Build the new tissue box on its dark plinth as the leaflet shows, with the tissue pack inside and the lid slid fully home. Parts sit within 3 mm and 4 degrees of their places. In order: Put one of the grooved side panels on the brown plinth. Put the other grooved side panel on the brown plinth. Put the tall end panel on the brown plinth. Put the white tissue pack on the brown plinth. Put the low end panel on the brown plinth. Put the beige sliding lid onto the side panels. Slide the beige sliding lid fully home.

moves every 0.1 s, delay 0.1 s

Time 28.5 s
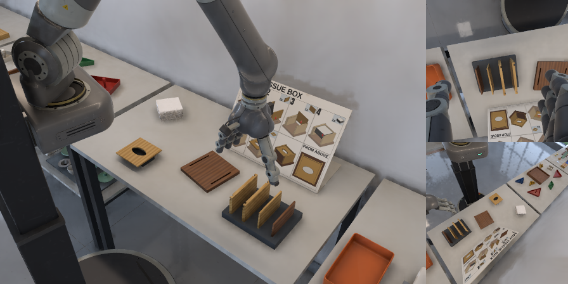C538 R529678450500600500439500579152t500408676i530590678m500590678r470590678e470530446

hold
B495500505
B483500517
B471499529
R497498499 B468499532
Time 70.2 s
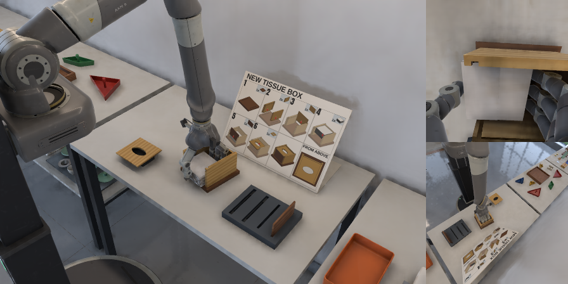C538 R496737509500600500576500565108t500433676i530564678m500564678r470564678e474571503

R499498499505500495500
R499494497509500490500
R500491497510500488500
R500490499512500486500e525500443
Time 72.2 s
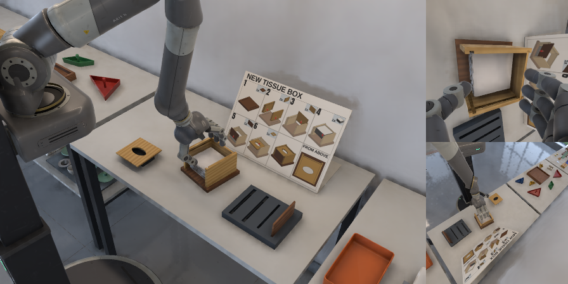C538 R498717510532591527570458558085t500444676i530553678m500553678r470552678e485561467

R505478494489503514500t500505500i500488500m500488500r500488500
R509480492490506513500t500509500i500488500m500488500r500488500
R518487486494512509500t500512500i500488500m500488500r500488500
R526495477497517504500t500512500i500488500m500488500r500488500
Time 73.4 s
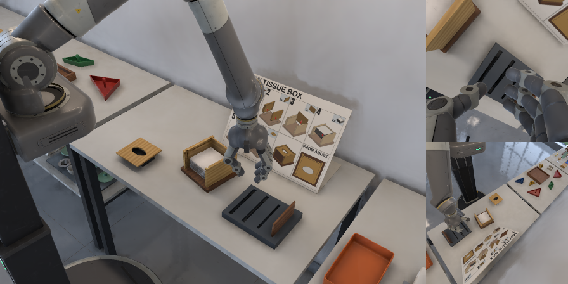C538 R535711472510600498598490482029t500471675i530523678m500523677r470523677e477556484

R541504459500527501500t500500501e517532500
R539505462500525501500e517533497
R532511469501520501500e517533492
R523517477501515500500e515531491
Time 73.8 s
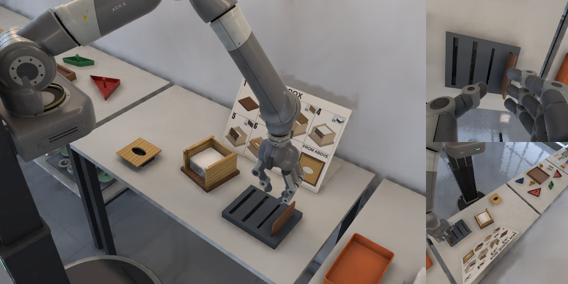C538 R551712456506600496585492448030t500472675i530525678m500525678r470525678e485570483

R513521486500509499500e511526493
R506521495e507519496
R501513499e504510498
R500503500500500499500e501501499
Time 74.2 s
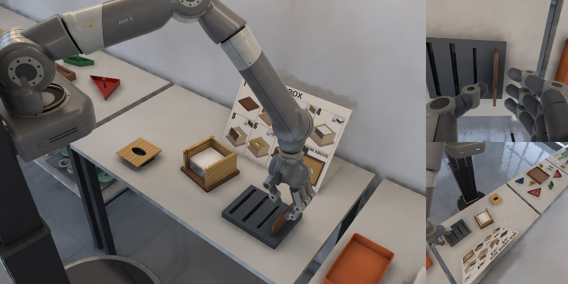C538 R558722450505600496576494436030t500472676i530526678m500526678r470526678e490582480

R499500500
hold
Rt500504500i500495500m500496500r500496500
R499504500t500505500m500495500r500495500
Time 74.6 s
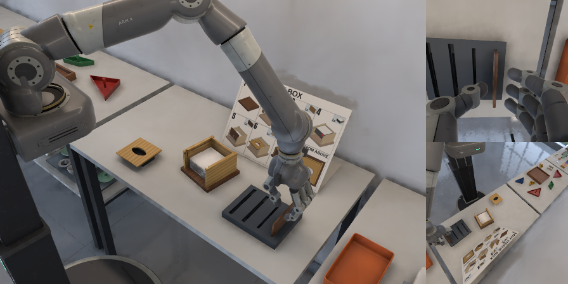C538 R558722449505600496576493436030t500472676i530526678m500526678r470526678e490583480

R499509500i500494500m500495500
R499513500t500505500i500494500m500495500r500495500
R500514500t500505500i500494500m500495500r500495500
R500512500i500494500m500495500r500495500
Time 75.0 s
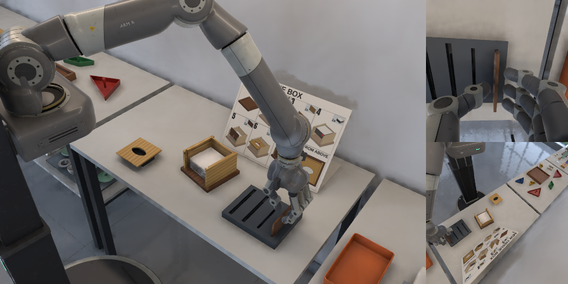C538 R558726449505600496576493436019t500477676i530519678m500520678r470520678e491585479

R500509500t500505500i500494500m500495500r500495500
R500506500500500500500t500504500i500494500m500495500r500495500
R500503500t500504500i500494500m500495500r500495500
Rt500504500i500494500m500495500r500495500
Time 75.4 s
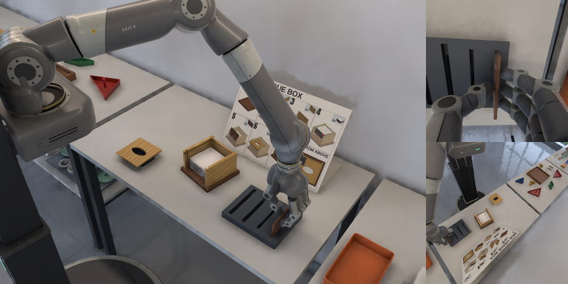C538 R558730449505600496576493436009t500482676i530512678m500514678r470514678e492589479

Rt500504500m500495500r500495500
Rt500499500i500499499m500495500r500495500
Rt500505498i500495498m500498499r500498499
Rt500516492i500490495m500493496r500493496
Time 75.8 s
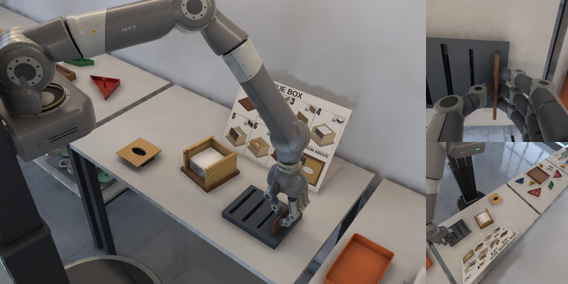C538 R558730449505600496576493436003t500483676i530510679m500510679r470510679e492589479

R500499500t500527486i500485493m500488494r500489494
R500491500t500529484i500484492m500486493r500487493
R500482500t500528485m500487494r500487494
R500479501i500484493
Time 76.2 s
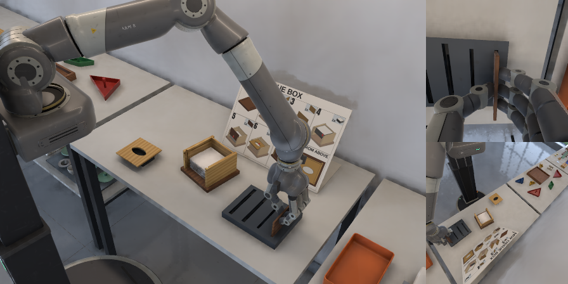C538 R558729449505600496576493436000t500486675i530508678m500509677r470509677e492588479

R500482501t500527486
R500490500
hold
hold
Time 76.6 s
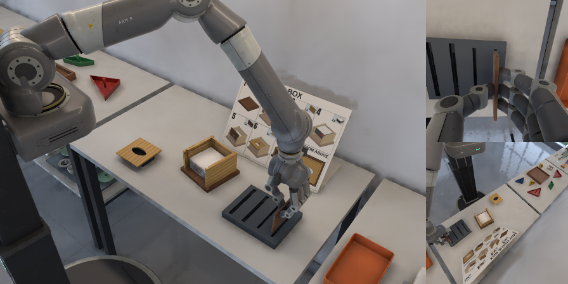C538 R558721449505600496576493436000t500486675i530508678m500509677r470509677e490582480

hold
R500488500
R499476501
R496466504500497500500
R490464507500494500500
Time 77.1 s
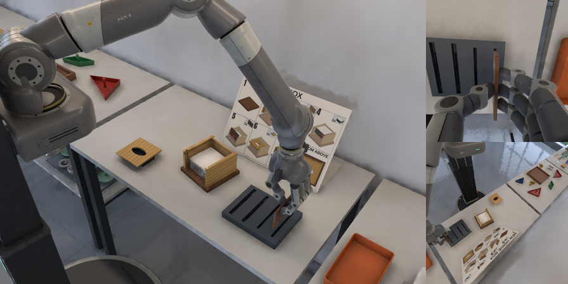C538 R558718449505600496576493436000t500486675i530508678m500509677r470509677e489578480

R481471515500489500500
R472483524500484501500
R464493531500479501500
R459498535500476500500
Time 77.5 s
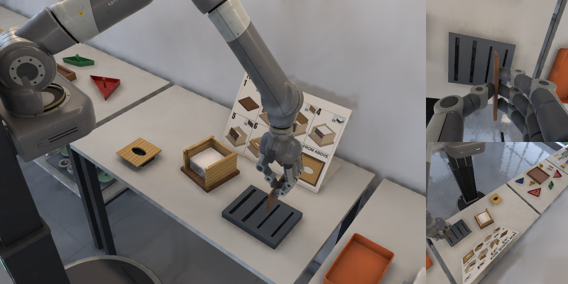C538 R550704456507600497586493449000t500486675i530508678m500509677r470509677e482563483

R456500536500474500500
R455500537500474500500
R455500538500474501500
R456500538500474501500
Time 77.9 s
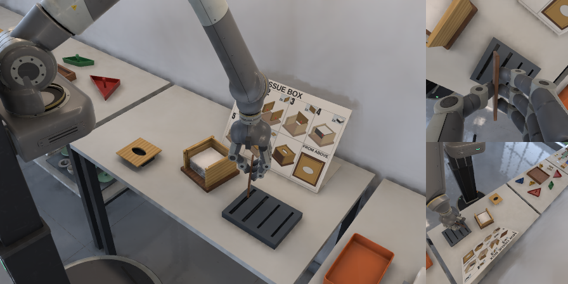C538 R531704472508600500599492486000t500486675i530508678m500509677r470509677e474551484

R456500537501474501500
R455500537501473501500
R455500537500473500500
R456500537500475500500
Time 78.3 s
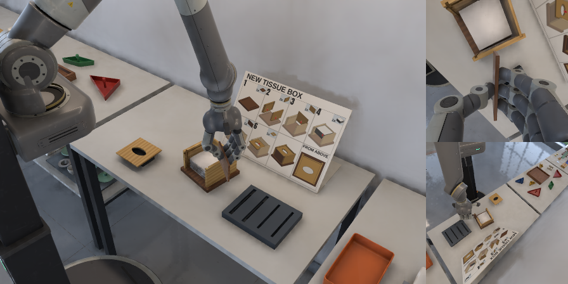C538 R511704489507600503596492527000t500486675i530508678m500509677r470509677e467544485

R462500533501478501500
R470500526501482501500
R480504516501488501500
R490507508500494501500
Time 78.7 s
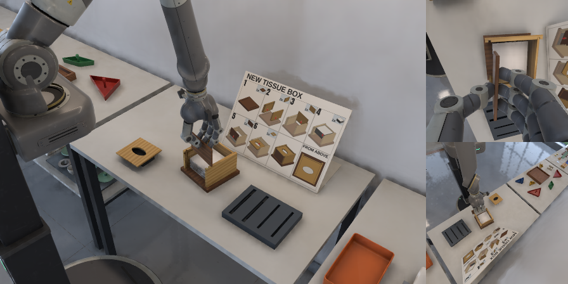C538 R494704504506600506581492558000t500486675i530508678m500509677r470509677e462541489

R496506503500498501500
hold
R500500500
hold
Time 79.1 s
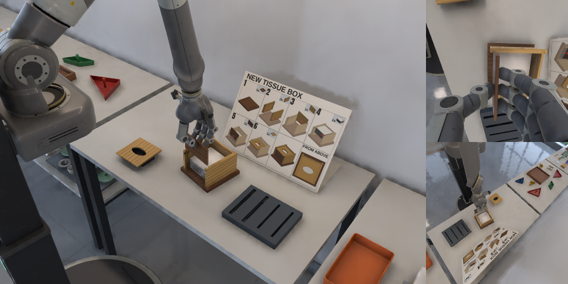C538 R491706506505600506578492562000t500486675i530508678m500509677r470509677e463542490

hold
R500503500500499499500
R500506500
R500507500501500499500
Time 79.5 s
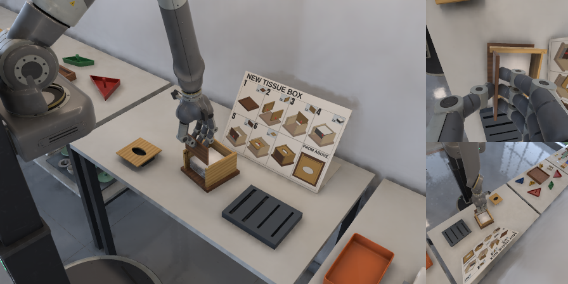C538 R491707506505600506577492563000t500486675i530508678m500509677r470509677e463543490

R500505500
R499505499
R500505500
hold
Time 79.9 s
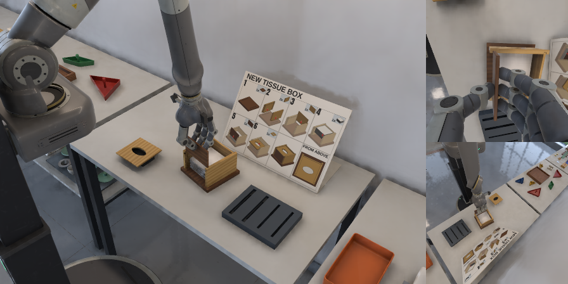C538 R491709506506600507577491563000t500486675i530508678m500509677r470509677e466545489

hold
hold
R499508500
R499517500500500499500
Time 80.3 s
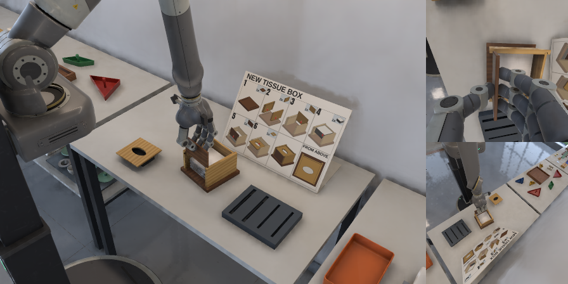C538 R491710506506600507577491563000t500486675i530508678m500509677r470509677e466545489

R500524500
R500527500
R500529499
R500527500
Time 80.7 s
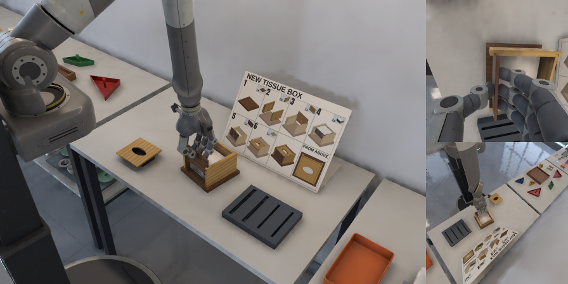C538 R491720506507600507577490563000t500486675i530508678m500509677r470509677e473554490

R500520500
R500512500
R499505500
hold
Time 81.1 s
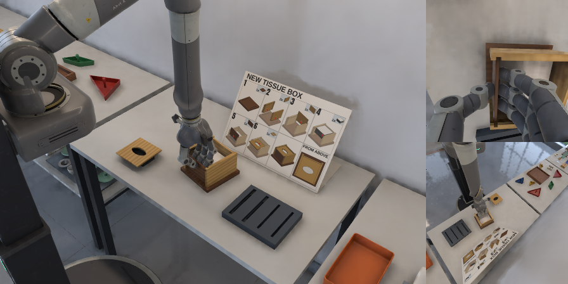C538 R491729506507600507577490563000t500486675i530508678m500509677r470509677e478562490

R500502500
hold
Rt500520490i500487494m500490495r500489495
Rt500507497i500496498m500496498r500496498
R500501500t500499500i500501500m500501500r500501500
R500500500t500498500i500502500m500502500r500502500
R499497500t500497500i500503500m500503500r500503500
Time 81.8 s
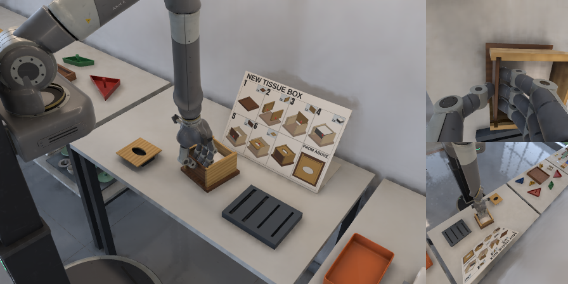C538 R491729506507599507577490563002t500485675i530510678m500510678r470511677e478562490

R499487500t500496500i500504500m500504500r500504500
R500475500500499500500t500486500i500516499m500514500r500513500
R498467501500498500500t500479501i500523500m500521501r500521501
R494467502500495500500t500473501i500522501m500526501r500522501
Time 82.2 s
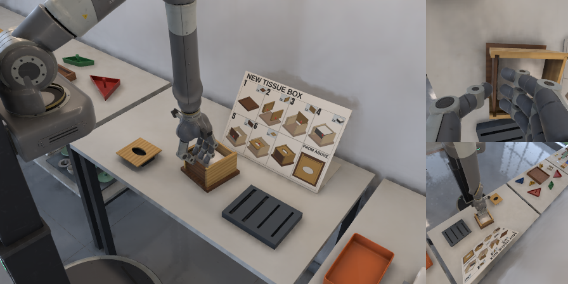C538 R491721506507599507577490563018t500477675i530518678m500518678r470518677e475557489

R484477507499486501500t500471501i500529501m500529501r500525501
R473489512498477501500t500470500i500528500m500528500r500528500
R462497517498468501500t500470499i500531499m500530499r500532499
R453499521498460501500t500469499i500529499m500528499r500532499
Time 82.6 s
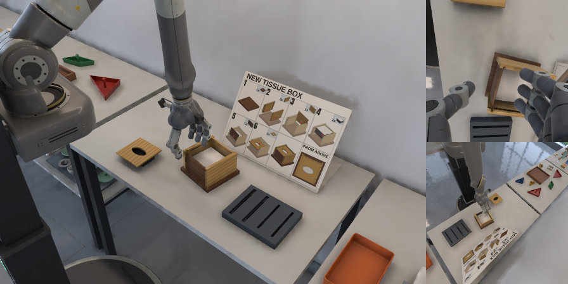C538 R482713510505600508557491582082t500445677i530551679m500551679r470549679e466547491

R449500522498456501500i500524499m500524499r500525499
R447500522498455500500
R447500523498455500500t500493500r500507500
R447501523498456500500
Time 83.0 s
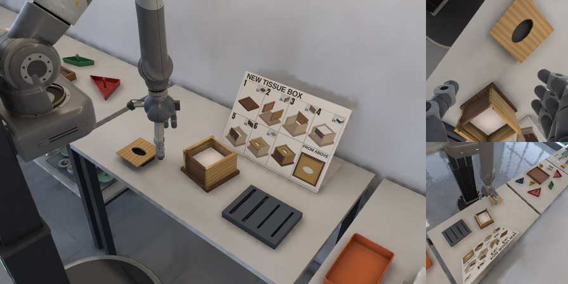C538 R459713520500600506493494600134t500420676i530578678m500578678r470578678e457546502

R448507522498457499500t500498500
R451516521498459499500
R461530517499467499500
R473541512500478499500
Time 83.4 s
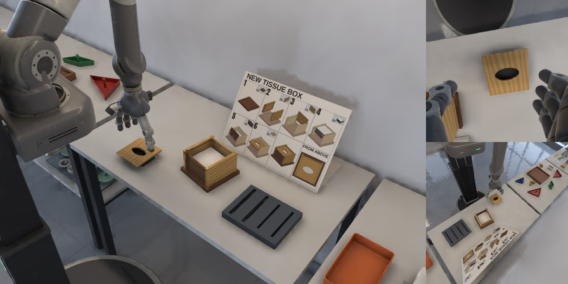C538 R437718530498600502434497575138t500418676i530579678m500579678r470580678e439549519

R487538506500489500500e496538526
R496527501
R500514500
hold
